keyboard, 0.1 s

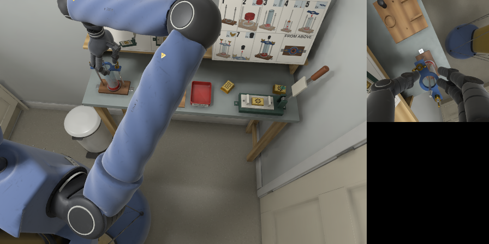R -315 840 687, -1 100 0, -57 0 -82, 40, tips 0 -31 176, 15 32 178, -15 32 178. Base. Camera 1856, 1 90 44, 100 -1 0

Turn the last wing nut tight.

> d8 s4 z5 thumb 0 -1 0
